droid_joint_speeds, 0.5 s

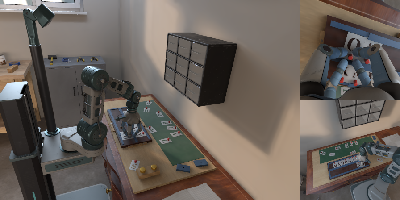R joints 56 -83 1 130 -1 52 -34, 390 -11 51, -5 -1 -100, 48 88 -3, 24, tips 0 -21 157, 22 0 157, 0 22 157, -21 0 157. Torso joints 510. Base. Camera 91 -989 775, 36 83 -43, 93 -37 4

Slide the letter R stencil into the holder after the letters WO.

[-0.11, 0.03, -0.03, -0.15, -0.01, 0.14, 0.07, 0.90, 0.000, 0.009, 0.000, -0.010, 0.000, -0.002, 0.000, -0.011, -0.002, 0.013, 0.000, -0.003, 0.000, 0.000, 0.000, 0.000]
